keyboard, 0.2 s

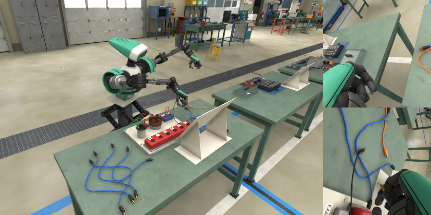R 189 767 1407, 1 80 -60, 94 20 28, 0, tips 18 38 106, 19 56 108, 6 43 74, -10 40 66, -21 39 60. L 330 593 1839, 0 100 -1, -99 0 11, 16, tips 18 -25 106, 17 -68 108, 6 -44 74, -10 -40 66, -21 -39 60. Base. Camera 917, 2 48 88, 100 -4 0

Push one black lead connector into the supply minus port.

R> d1 f10 w38 i8 q2 j1
